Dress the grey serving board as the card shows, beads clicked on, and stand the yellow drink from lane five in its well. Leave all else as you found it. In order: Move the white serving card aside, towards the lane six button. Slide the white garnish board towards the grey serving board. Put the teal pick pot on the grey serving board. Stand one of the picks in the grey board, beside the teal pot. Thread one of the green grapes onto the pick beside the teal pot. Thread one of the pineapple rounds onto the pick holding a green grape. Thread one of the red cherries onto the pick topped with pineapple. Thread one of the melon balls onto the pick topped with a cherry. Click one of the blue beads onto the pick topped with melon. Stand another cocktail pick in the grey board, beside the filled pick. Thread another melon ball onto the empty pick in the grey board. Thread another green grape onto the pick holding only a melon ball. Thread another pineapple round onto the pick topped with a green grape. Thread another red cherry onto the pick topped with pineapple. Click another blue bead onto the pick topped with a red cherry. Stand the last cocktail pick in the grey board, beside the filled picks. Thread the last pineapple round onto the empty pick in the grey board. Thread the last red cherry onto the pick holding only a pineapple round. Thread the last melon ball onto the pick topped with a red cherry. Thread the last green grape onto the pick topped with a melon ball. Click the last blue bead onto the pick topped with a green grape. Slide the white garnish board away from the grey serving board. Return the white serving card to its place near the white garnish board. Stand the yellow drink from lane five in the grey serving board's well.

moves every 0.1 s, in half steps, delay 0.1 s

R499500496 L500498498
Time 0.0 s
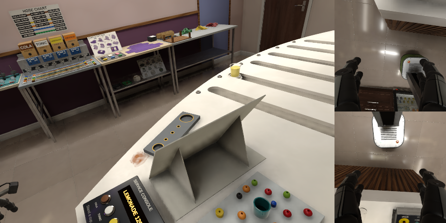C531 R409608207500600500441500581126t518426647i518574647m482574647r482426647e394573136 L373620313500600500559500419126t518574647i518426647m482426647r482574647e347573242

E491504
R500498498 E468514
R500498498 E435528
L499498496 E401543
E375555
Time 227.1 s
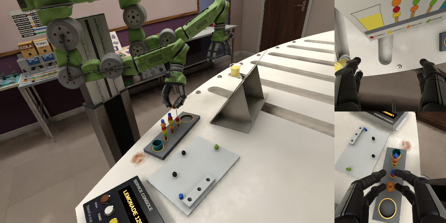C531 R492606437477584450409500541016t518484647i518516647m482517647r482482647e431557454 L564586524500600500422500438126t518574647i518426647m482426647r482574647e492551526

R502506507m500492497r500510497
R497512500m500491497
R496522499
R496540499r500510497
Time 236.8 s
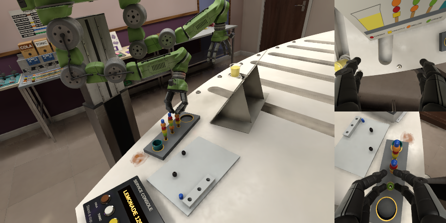C531 R493616439477584450409500541012t518486646i518514647m482516647r482484647e431563454 L564586524500600500422500438126t518574647i518426647m482426647r482574647e492551526

R497496497m500507498r500492498
R497494497m500508499r500492499
R496492499m500505501r500495501
R497486500
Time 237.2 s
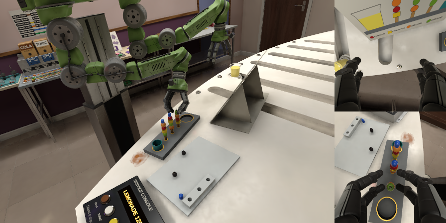C531 R493616439478584450409500541031t518476646i518523647m482523645r482477645e431562454 L564586524500600500422500438126t518574647i518426647m482426647r482574647e492551526

R497472497
R498448493
R496444469500492500500
R496462428500480500500
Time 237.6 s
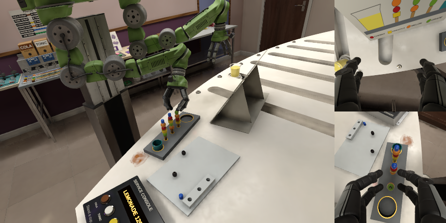C531 R493608438478584450408500540032t518476646i518524647m482524646r482475646e430557453 L564586524500600500422500438126t518574647i518426647m482426647r482574647e492551526

R494486394500472500500
R494498383500470500500
R495506381499468499500
R495514384499468499500
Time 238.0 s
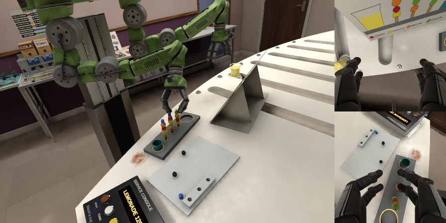C531 R493605420487584448403500525032t518476646i518524647m482524646r482475646e425560448 L564586524500600500422500438126t518574647i518426647m482426647r482574647e492551526

R497522385497468500500
R497528385497470500500
R497534385499470499500
R495534387500468497500
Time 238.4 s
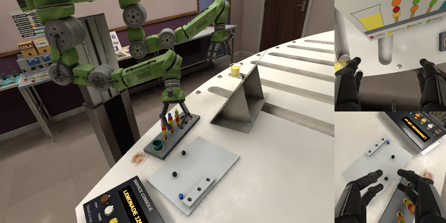C531 R493609396498584446400499503032t518476646i518524647m482524646r482475646e419567443 L564586524500600500422500438126t518574647i518426647m482426647r482574647e492551526

R495534387499468499500
R497534385499468499500
R497534385499470499500
R495534387500470497500
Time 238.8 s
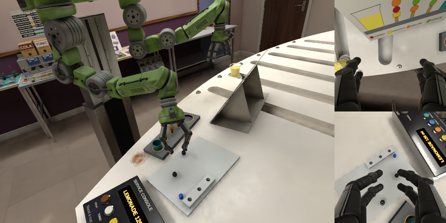C531 R493617372509584447402499481032t518476646i518524647m482524646r482475646e417571437 L564586524500600500422500438126t518574647i518426647m482426647r482574647e492551526

R496534390500468497500
R497536397497468497500
R498538417497474497500
R498540449
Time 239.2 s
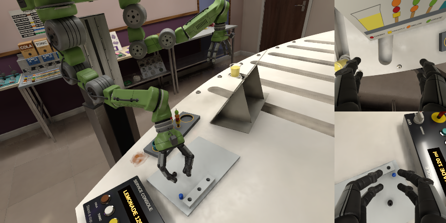C531 R493624350521584450408499460032t518476646i518524647m482524646r482475646e419573429 L564586524500600500422500438126t518574647i518426647m482426647r482574647e492551526

R496534478
R497518494
hold
hold
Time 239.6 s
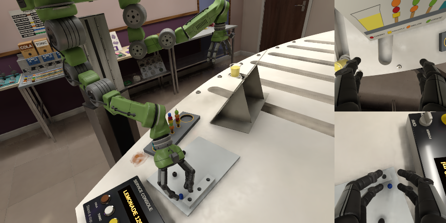C531 R493630343524584451411500455032t518476646i518524647m482524646r482475646e420575425 L564586524500600500422500438126t518574647i518426647m482426647r482574647e492551526

R499500501
hold
hold
R500500500
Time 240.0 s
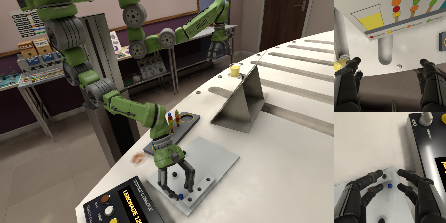C531 R493630343524584451411500455032t518476646i518524647m482524646r482475646e421575425 L564586524500600500422500438126t518574647i518426647m482426647r482574647e492551526

hold
R499500501
hold
hold
R497516500t500504500i500496500m500496500r500504500
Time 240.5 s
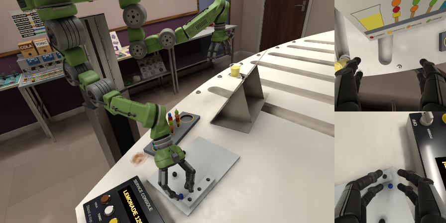C531 R494631343524584451411500455032t518476646i518524647m482524646r482475646e421575425 L564586524500600500422500438126t518574647i518426647m482426647r482574647e492551526

R496532502
R496536502t500501500i500499500m500499500r500501500
R497526500500498500500t500503499i500494498m500495499r500505499
R497514500t500501500i500499500m500499500r500501500
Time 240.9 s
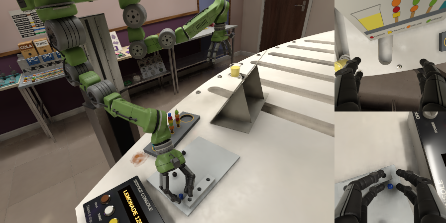C531 R494637343524584451411500455026t518479646i518521646m482521646r482479646e421577425 L564586524500600500422500438126t518574647i518426647m482426647r482574647e492551526

R497504500t500503499i500496499m500496499r500504499
Rt500506498i500491497m500491497r500508497
Rt500499501i500501501m500501501r500500501
hold
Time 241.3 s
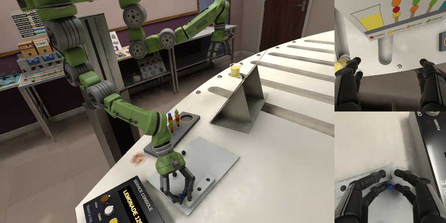C531 R493638343525584451411500455014t518484645i518514645m482515645r482485644e421577425 L564586524500600500422500438126t518574647i518426647m482426647r482574647e492551526

Ri500506502m500505502
hold
Rr500499500
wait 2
R497498503t500506500i500495500m500495500r500505500
hold
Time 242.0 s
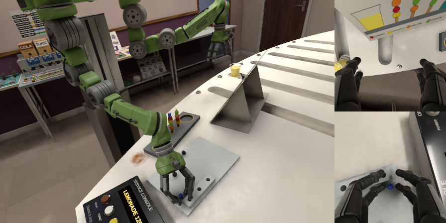C531 R493638343525584451411500455024t518480647i518520647m482520647r482480647e421577425 L564586524500600500422500438126t518574647i518426647m482426647r482574647e492551526

Rt500506500i500495500m500495500r500505500
Rt500502499i500498499m500498499r500502499
Rt500506497i500492497m500492497r500508497
R497494500t500502500i500498500m500498500r500502500
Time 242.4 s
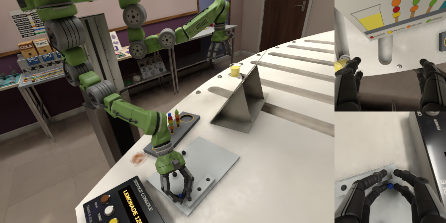C531 R493638343525584451411500455012t518487646i518515646m482515646r482485646e421577425 L564586524500600500422500438126t518574647i518426647m482426647r482574647e492551526

R496474502t500505499i500494498m500493498r500507498
R496454510500502500500t500507498i500491497m500488496r500512496
R497442538500512500500t500497501i500501501m500499500r500501500
R497442571500522500500
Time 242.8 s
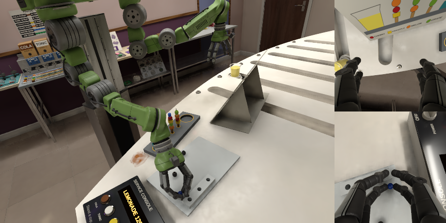C531 R493632345524584451410500456000t518493645i518507644m482513646r482487646e419575427 L564586524500600500422500438126t518574647i518426647m482426647r482574647e492551526

R497450595500528500500
R496456605501530501500i500503501r500501500
R495460609501532501500m500498500
R496460608501532501500r500502500
